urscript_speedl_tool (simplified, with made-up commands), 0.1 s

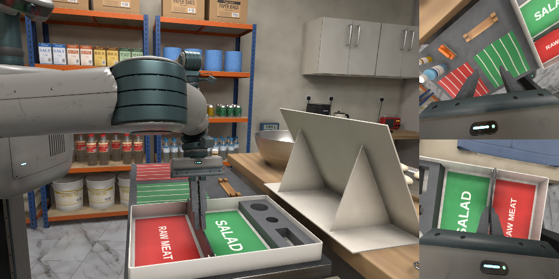R -16 335 642, 9 94 -32, -97 0 -25, 5. L -71 169 1026, 0 100 -1, -18 0 -98, 61. Base. Camera 387, 0 18 98, 100 -3 0

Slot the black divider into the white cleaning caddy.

right: speedl(in_tool([0.006, 0.006, -0.003, -0.04, 0.01, 0.00]), a=5)
right: rq_move(212)
left: speedl(in_tool([0.000, 0.000, 0.000, 0.00, 0.00, 0.00]), a=5)
left: rq_move(133)
set_base([0.000, 0.000, 0.00])
